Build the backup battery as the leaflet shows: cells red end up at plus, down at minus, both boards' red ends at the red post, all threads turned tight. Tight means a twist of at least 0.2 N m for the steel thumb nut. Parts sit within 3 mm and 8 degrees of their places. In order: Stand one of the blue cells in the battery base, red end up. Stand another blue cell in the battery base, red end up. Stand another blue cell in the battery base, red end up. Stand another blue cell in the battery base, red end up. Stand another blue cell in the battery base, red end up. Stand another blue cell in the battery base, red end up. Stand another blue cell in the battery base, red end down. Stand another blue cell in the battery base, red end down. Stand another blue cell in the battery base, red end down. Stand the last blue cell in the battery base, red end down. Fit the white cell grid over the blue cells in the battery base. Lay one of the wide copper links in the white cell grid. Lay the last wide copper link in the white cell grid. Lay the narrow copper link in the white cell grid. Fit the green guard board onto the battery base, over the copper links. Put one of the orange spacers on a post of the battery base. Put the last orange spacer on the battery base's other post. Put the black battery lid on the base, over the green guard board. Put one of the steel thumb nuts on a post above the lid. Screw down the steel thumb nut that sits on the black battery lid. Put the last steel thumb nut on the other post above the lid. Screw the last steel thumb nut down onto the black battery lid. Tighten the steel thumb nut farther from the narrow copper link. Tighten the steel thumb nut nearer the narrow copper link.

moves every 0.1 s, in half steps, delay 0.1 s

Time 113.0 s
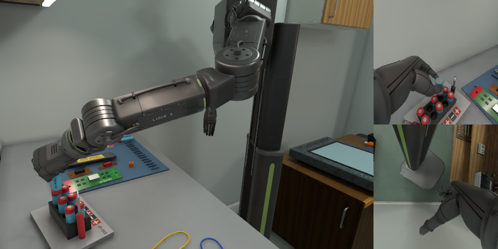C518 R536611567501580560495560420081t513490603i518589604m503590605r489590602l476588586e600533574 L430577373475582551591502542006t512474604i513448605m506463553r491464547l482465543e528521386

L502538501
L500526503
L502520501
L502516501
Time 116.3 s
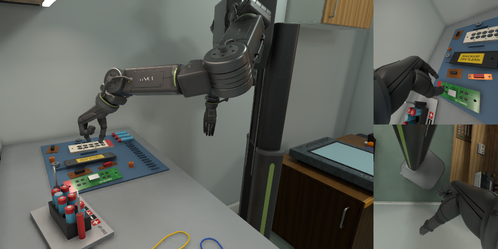C518 R535611567501580560495560420081t513490603i518589604m503590605r489590602l476588586e599533574 L434577424500600501599500489012t512478605i513443606m505463562r492466555l482467550e524519386

L513520614465532507500e459540541
L513520614465534510500
L514520612465534510500
L514520612467532511500
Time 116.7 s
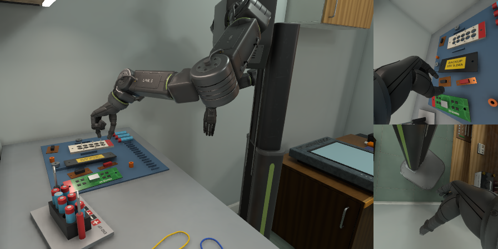C518 R535611567501580560495560420081t513490603i518589604m503590605r489590602l476588586e599533574 L436580442494598482596500471012t512478605i513443606m505463562r492466555l482467550e518526393

L514522612467532514500
L516522614469532515500
L517524612469534518500
L517524612469532518500
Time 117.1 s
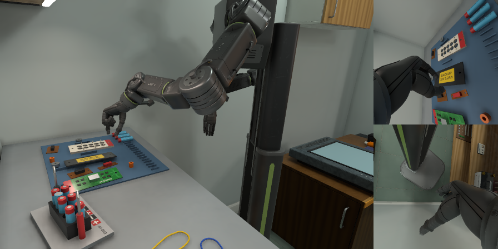C518 R535611567501580560495560420081t513490603i518589604m503590605r489590602l476588586e599533574 L437584459482592466589500454012t512478605i513443606m505463562r492466555l482467550e512534402

L517524609470532519500e471538570
L517522609472532521500e470534572
L517522609472534523500
L517524609472534523500
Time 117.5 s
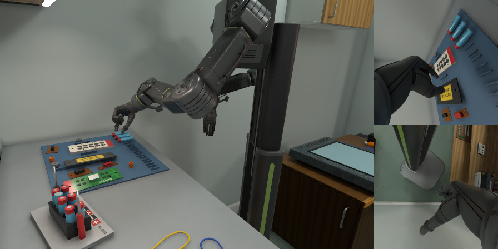C518 R535611567501580560495560420081t513490603i518589604m503590605r489590602l476588586e599533574 L439587474468584457581500441012t512478605i513443606m505463562r492466555l482467550e507540413

L518524608474532525500
L518524608475532526500
L518528605477532527500
L516534601479532527500e492520574
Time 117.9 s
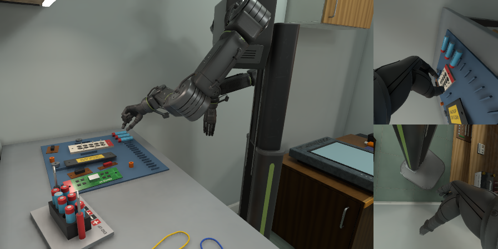C518 R535611567501580560495560420081t513490603i518589604m503590605r489590602l476588586e600533574 L441590491449572452569500427012t512478605i513443606m505463562r492466555l482467550e504546426

L515542581485526521500
L510544556490518515500
L507534529495510509500
L504520514
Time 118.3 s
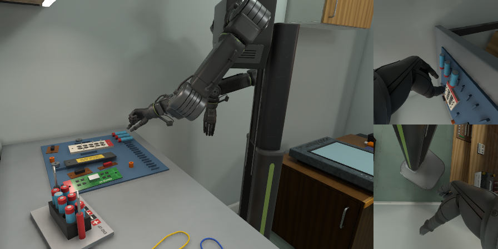C518 R535611567501580560495560420081t513490603i518589604m503590605r489590602l476588586e600533574 L442597506433558454557499418012t512478605i513443606m505463562r492466555l482467550e503549437

hold
L503502500500502500500
L501500498
hold
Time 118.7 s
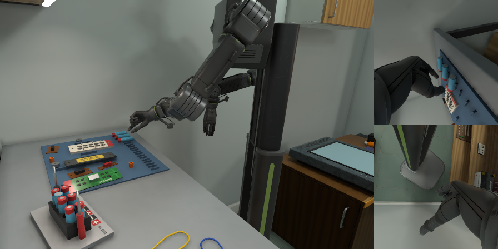C518 R535611567501580560495560420081t513490603i518589604m503590605r489590602l476588586e600533574 L442599508432557455555500417012t512478605i513443606m505463562r492466555l482467550e504550439

L500508497t500503500i500497500
L502526494
L502540494
L502548494
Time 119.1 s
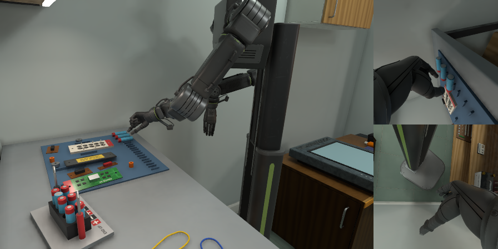C518 R535611567501580560495560420081t513490603i518589604m503590605r489590602l476588586e600533574 L442601507432557455555500416016t512481605i513441606m505463562r492466555l482467550e504550439

L503540497500502500500
L501526498
hold
hold
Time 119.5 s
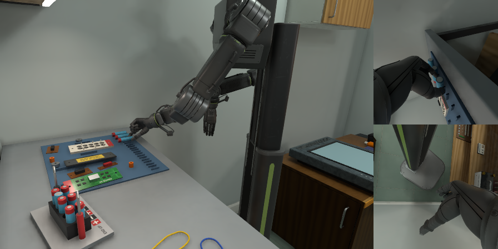C518 R535611567501580560495560420081t513490603i518589604m503590605r489590602l476588586e600533574 L442607507431557455554500416017t512481605i513440606m505463562r492466555l482467550e506551441

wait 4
L501500496
hold
hold
hold
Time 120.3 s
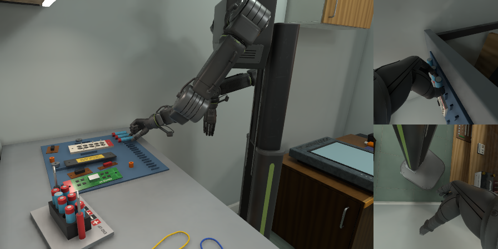C518 R535611567501580560495560420081t513490603i518589604m503590605r489590602l476588586e600533574 L442607506431557455554500416017t512481605i513440606m505463562r492466555l482467550e506551441

hold
Lt501494500i500506500
L501502498
Lt500494500i500506500
Lt500495500i500507500
Lt500496500i500502500
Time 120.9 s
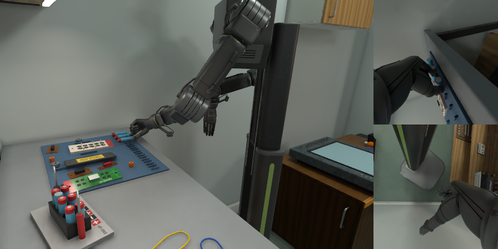C518 R535611567501580560495560420081t513490603i518589604m503590605r489590602l476588586e600533574 L442608506431557455554500416010t513477605i513445606m505463562r492466555l482467550e506551440

Lt500496500
Lt500497499i501507498
Lt501492497i502513496m500500498r500500498l500500498
Lt501488496i502517495m500500497l501500498
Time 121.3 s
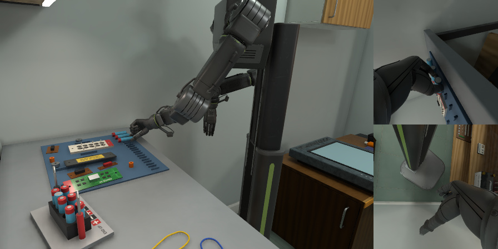C518 R536611567501580560495560420081t513490603i518589604m503590605r489590602l476588586e600533574 L442608506431557455554500416007t513474605i513446606m505463562r492466555l482467550e506551440

L501494498r500500497
L501474496501498498500m500500497l501499498
L500450487503496497500r500500498e488486474
L497428466508488491500m500500497r500500498l500500498e487480454
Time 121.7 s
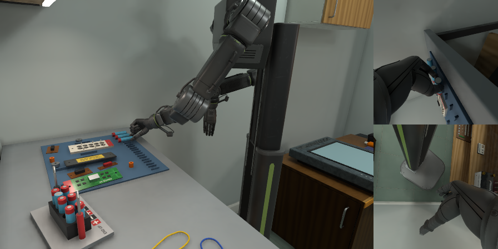C518 R535611567501580560495560420081t513490603i518589604m503590605r489590602l476588586e600533574 L442607506431557455554500416005t512473604i513448606m505463560r492466553l482467548e506551440

L495422441510480485500e488474437
L494428418515472479500i502514495m500500497r500500498l500500498e496474428
L494442405518468476500e503474423
L492450398521466476500e508474423
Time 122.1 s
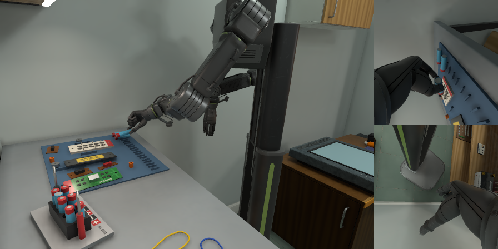C518 R535611567501580560495560420081t513490603i518589604m503590605r489590602l476588586e599533574 L442597501438563454560500420006t512474605i513449606m505463557r492466551l482467546e504548431

L490454394522466477500m500500498r500499498l500499498e513472424
L492456393524464478500e515468424
L492456393524464478500
L491458390525464480500
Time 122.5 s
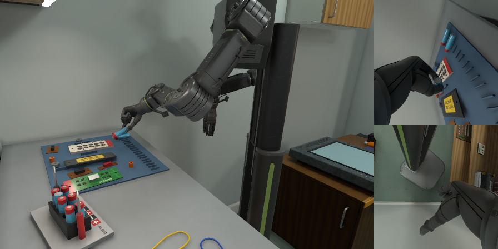C518 R535611567501580560495560420081t513490603i518589604m503590605r489590602l476588586e600533574 L441589482458577453575500434006t512474605i513449606m505463554r492465548l482466544e506543419

L491458390527464481500i502513495m500499499r500499499l500499499
L493458391528464482500
L493458391530464483500
L493458391529464485500
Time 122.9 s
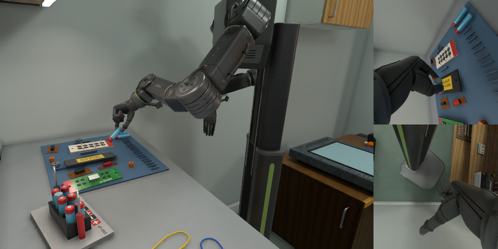C518 R535611567501580560495560420081t513490603i518589604m503590605r489590602l476588586e599533574 L441583465476588459587500450006t512474605i513449606m505462553r492465547l482465543e510537407

L493458391530464486500
L495458393530466489500e535444435
L495458393532466490500
L494458390532464490500
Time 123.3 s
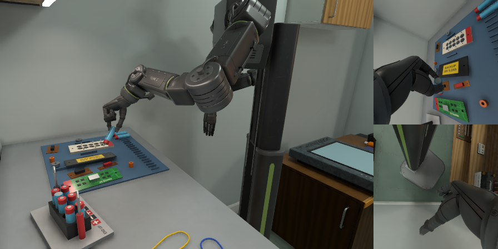C518 R535611567501580560495560420081t513490603i518589604m503590605r489590602l476588586e599533574 L440577450489595469594499465006t512474605i513449606m505462553r492464547l482465542e516530396

L494458390533464492500
L494460390532464493500
L496460391532466496500
L496464391533466499500
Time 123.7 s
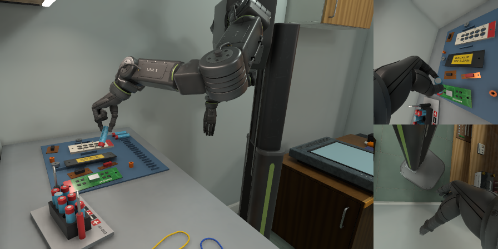C518 R535611567501580560495560420081t513490603i518589604m503590605r489590602l476588586e600533574 L439570431499599488599499487006t512474605i513449606m505462553r492464547l482465542e523520387

L496466391533464499500
L497472390533464502500
L499474391533464502500
L499480391533464505500t502487496
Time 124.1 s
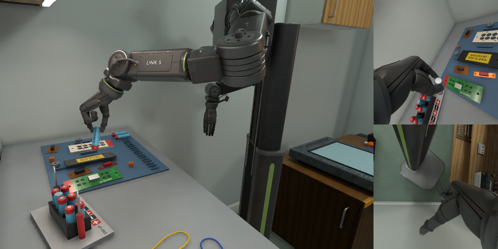C518 R536611567501580560495560420081t513490603i518589604m503590605r489590602l476588586e600533574 L439565413501600507600499506006t512474605i513449606m505462553r492464547l482465542e530512381

L499482391532464506500
L499488391532466509500
L500492392531466510500
L500496392531464510500
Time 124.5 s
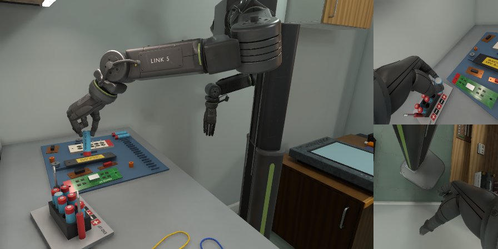C518 R536611567501580560495560420081t513490603i518589604m503590605r489590602l476588586e600533574 L438563398496597523597499523006t513474605i513449606m505462553r492464547l482465542e536505378

L500498392531464513500
L500502392530464515500
L500510395528466516500
L500534408524470515500
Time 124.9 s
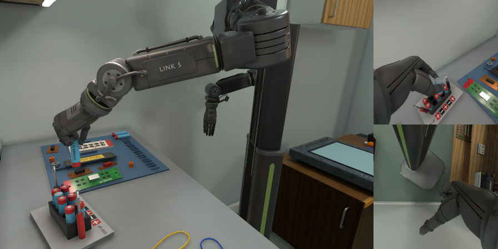C518 R536611567501580560495560420081t513490603i518589604m503590605r489590602l476588586e600533574 L438562379482590540590499543006t513474605i513449606m505462553r492464547l482465542e539503377

L500562426519474511500
L502574452512482508500e484556518
L502572476e484550518
L502550494e491532513
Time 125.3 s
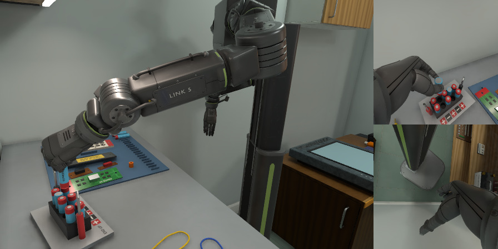C518 R536611567501580560495560420081t513490603i518589604m503590605r489590602l476588586e600533574 L437569366470583547583499556006t513474605i513449606m505462553r492464547l482465542e538509379

Le493518508
hold
hold
hold
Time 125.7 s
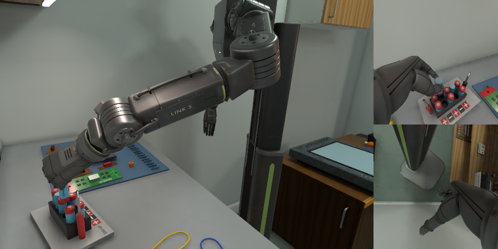C518 R535611567501580560495560420081t513490603i518589604m503590605r489590602l476588586e599533574 L438576365468582547582499557006t513474605i513449606m505462553r492464547l482465542e536513381

hold
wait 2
L499496504
hold
hold
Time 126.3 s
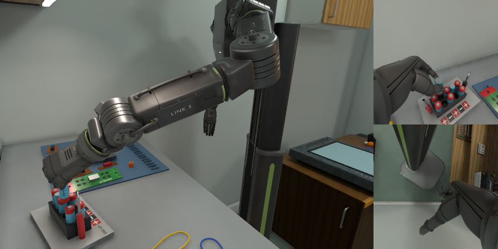C518 R536611567501580560495560420081t513490603i518589604m503590605r489590602l476588586e599533574 L437576365468582547582499557006t513474605i513449606m505462553r492464547l482465542e536513381

L502498504
hold
hold
hold
L500504503
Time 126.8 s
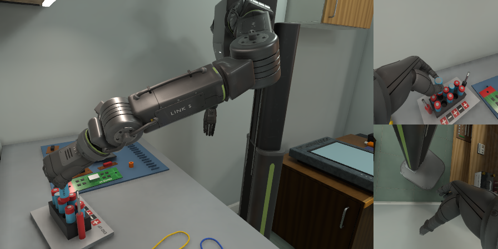C518 R536611567501580560495560420081t513490603i518589604m503590605r489590602l476588586e599533574 L437576365468582547582499557006t513474605i513449606m505462553r492464547l482465542e536513381

L500514503
L499532504
L500544503
L500546503
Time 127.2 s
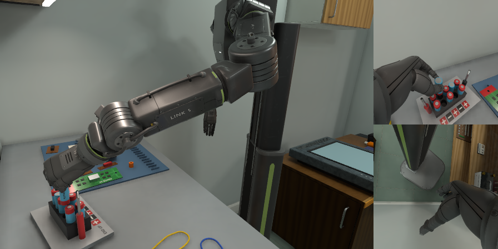C518 R536611567501580560495560420081t513490603i518589604m503590605r489590602l476588586e599533574 L437579365468582547582499557006t513474605i513449606m505462553r492464547l482465542e536515381

L502538501
L500526503
L502520501
L502516501
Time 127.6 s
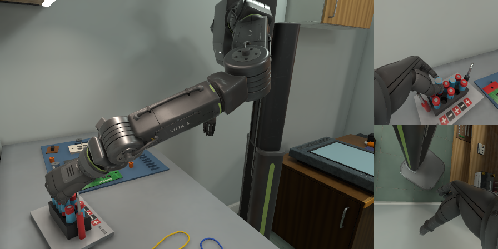C518 R535611567501580560495560420081t513490603i518589604m503590605r489590602l476588586e599533574 L437585365468582547582499557006t513474605i513449606m505462553r492464547l482465542e534520384

L502512501
hold
L500502503
hold
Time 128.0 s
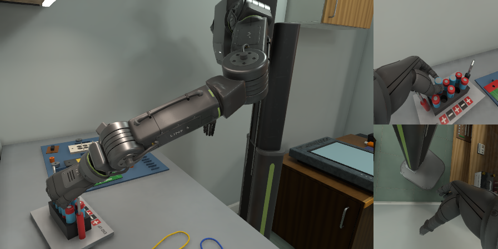C518 R536611567501580560495560420081t513490603i518589604m503590605r489590602l476588586e599533574 L437587365468582547582499557006t513474605i513449606m505462553r492464547l482465542e533522385

hold
L502506501t500493498i501506498
L502512501t501500500i500501500
L502516501t500501500i500499500
L500514503t500502500i500499500
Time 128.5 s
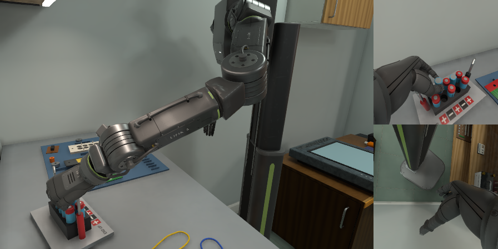C518 R536611567501580560495560420081t513490603i518589604m503590605r489590602l476588586e599533574 L437588365468582547582499557008t513475605i513447606m505462553r492464547l482465542e533523386

Lt500502500i500498500
L500500503t500503500i500498500
L502474501i500496500m500500501r500500501l500500501
L502446504498500499500m500502503r500500503l500501503
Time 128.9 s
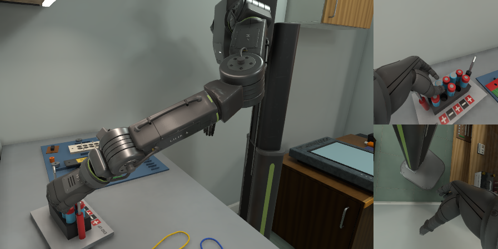C518 R536611567501580560495560420081t513490603i518589604m503590605r489590602l476588586e599533574 L437590365468582547582499557011t513478605i513445606m505462553r492464547l482465542e532524387

L500418516495504496500m500503505r500501503l501503504
L499408536492510493500m500501506r500501506l500501503
L498424567485520490500m500500505r500501504l501502503
L500452595478528486500m500499504r500501504
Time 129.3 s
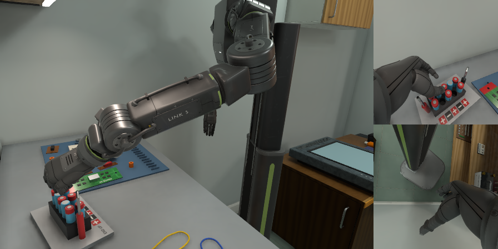C518 R536611567501580560495560420081t513490603i518589604m503590605r489590602l476588586e599533574 L437578368471584545583499555013t513479605i513442606m505464558r492466552l482466546e535516382

L499476615473534485500m500500502r500500502l501501502
L497488624470536485500m500500502
L498494625468538485500r500500501l500500501
L498498625466538487500l500500501
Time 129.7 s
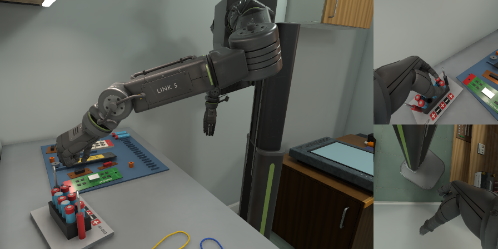C518 R536611567501580560495560420081t513490603i518589604m503590605r489590602l476588586e599533574 L437574385486592536592498540013t513479605i513442606m506464561r492466555l482468549e535509379

L498500625465538491500e472518511
L498502625467536493500e467524514
L498504625466536494500
L500506626466536494500
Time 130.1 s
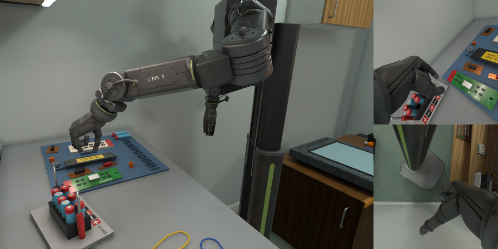C518 R536611567501580560495560420081t513490603i518589604m503590605r489590602l476588586e600533574 L437575402496598521597499523013t513479605i513442606m506464562r492466555l482468549e532511381

L500508626466538497500l500500501
L500512626464538499500
L501516625465538501500
L501518625463536503500
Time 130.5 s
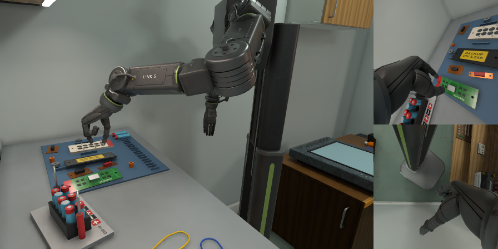C518 R536611567501580560495560420081t513490603i518589604m503590605r489590602l476588586e600534574 L437577423501600500600499500013t513479605i513442606m506464562r492466555l482468550e525518385

L503520626465536504500
L503520626465536507500
L504520625467536508500
L504522625467538511500e448542566
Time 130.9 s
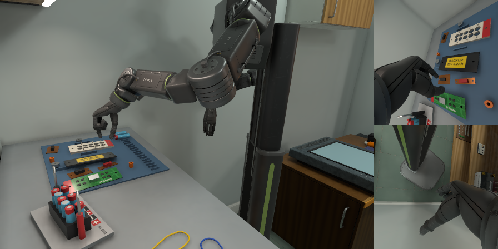C518 R535611567501580560495560420081t513490603i518589604m503590605r489590602l476588586e600534574 L437580440498598482598499483013t513479605i513442606m506464562r492466555l482468550e516527394

L505522623467538511500
L505522623467538514500
L505522623469536515500
L507522624470536517500
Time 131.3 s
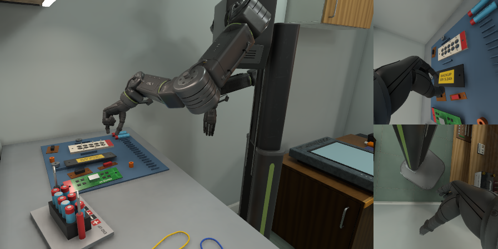C518 R535611567501580560495560420081t513490603i518589604m503590605r489590602l476588586e600533574 L437584462485592464592499460013t513479605i513442606m506464562r492466555l482468550e508534405

L507522621469536518500
L507522621470538519500e467528585
L508522620472538521500e470522585
L508524620473538522500e472520584
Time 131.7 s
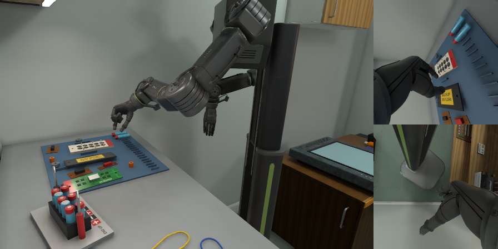C518 R535611567501580560495560420081t513490603i518589604m503590605r489590602l476588586e600533574 L436587481468582453582499443013t513479605i513442606m506464562r492466555l482468550e502540419

L509524618475538523500e478520587
L508524617475538526500e483518588
L508526617478536526500e488516587
L507532611479536527500e491514587
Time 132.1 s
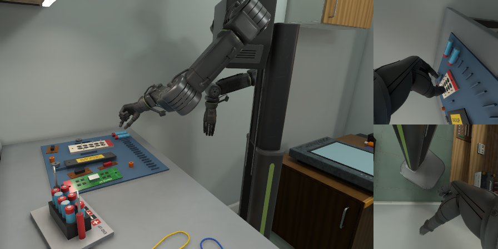C518 R535611567501580560495560420081t513490603i518589604m503590605r489590602l476588586e600533574 L437591500448570450568499427013t513479605i513442606m506464562r492466555l482468550e498543433

L507540590485530521500
L505546565490522518500
L504536535
L504522514499506504500
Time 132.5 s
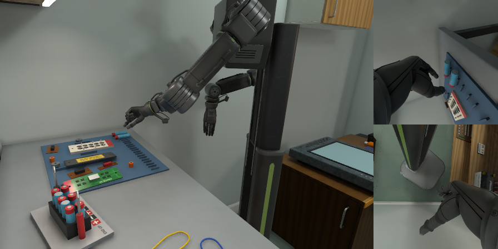C518 R535611567501580560495560420081t513490603i518589604m503590605r489590602l476588586e600533574 L437596514434559453557499418013t513479605i513442606m506464562r492466555l482468550e497546446

hold
L501502498
hold
hold
L503516497t500502500i500498500
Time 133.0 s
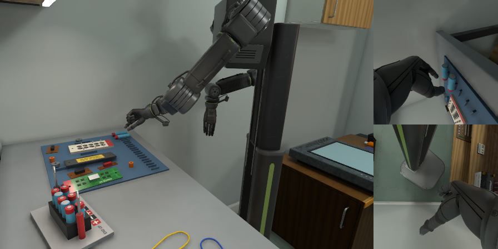C518 R535611567501580560495560420081t513490603i518589604m503590605r489590602l476588586e600533574 L437599516432557455555500417013t513479605i513442606m506464562r492466555l482468550e498547448

L503534497
L503546497500502500500
L501544498
L503532500
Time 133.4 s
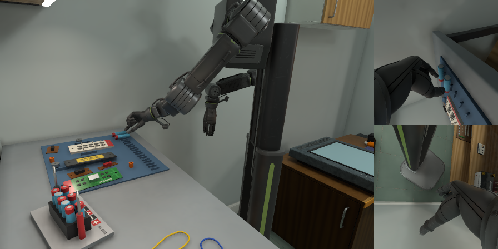C518 R535611567501580560495560420081t513490603i518589604m503590605r489590602l476588586e600533574 L437603515432557455555500417016t513481605i513440606m506464562r492466555l482468550e499548449

hold
hold
hold
hold
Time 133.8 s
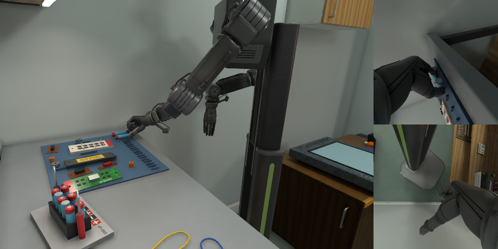C518 R535611567501580560495560420081t513490603i518589604m503590605r489590602l476588586e600533574 L437607516431558455554500416016t513481605i513440606m506464562r492466555l482468550e500549451

hold
hold
L501500496
hold
L502500494
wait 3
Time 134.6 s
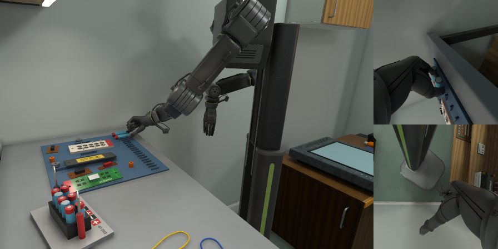C518 R535611567501580560495560420081t513490603i518589604m503590605r489590602l476588586e600533574 L437607515431558455554500416016t513481605i513440606m506464562r492466555l482468550e500549450

hold
L500500500t500494500i500507500
hold
Lt500494500i500507500
L501500498t500494500i501508500
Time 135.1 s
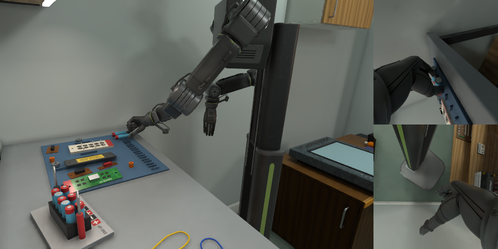C518 R535611567501580560495560420081t513490603i518589604m503590605r489590602l476588586e600533574 L437607515431557455554500416009t513476605i513446606m506464562r492466555l482468550e500549450

Li500503499
Lt500495499i501507498
Lt501491497i501511496m500500498r500500498l500499498
Lt502487495i503515495m500500497l501500498
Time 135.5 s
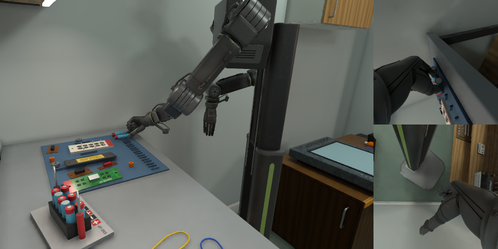C518 R535611567501580560495560420081t513490603i518589604m503590605r489590602l476588586e600533574 L437608515431557455554500416006t512475605i513448606m506464562r492466555l482468550e500549450

Lr500500497
L501496498t502486496i503516495m500500497l501500498
L501478498m500500497r500500498
L501454498r500500498l500500498
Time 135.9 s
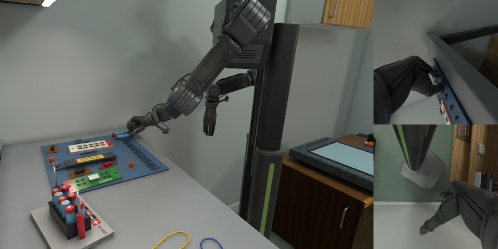C518 R535611567501580560495560420081t513490603i518589604m503590605r489590602l476588586e600533574 L437607515431558455554500416005t513474604i514449606m506464559r492466552l483467548e500549450

L501422498503504503500m500500497r500500498l500500498e479480463
L501400498505508504500e474472451
L503384497510516506500i501514495m500500497r500500498l500500498e470464437
L504376495512520508500e472462431
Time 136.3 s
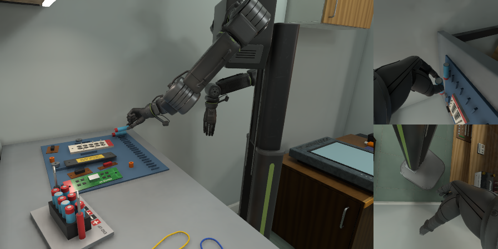C518 R535611567501580560495560420081t513490603i518589604m503590605r489590602l476588586e600533574 L437595515430557458552502415005t513475605i515449606m506464555r492466550l483467545e498546446

L502374494515524510500e475458428
L502380494515524510500m500499499r499499498l500499499e478458434
L501398496512520510500e480462446
L503424497509516508500
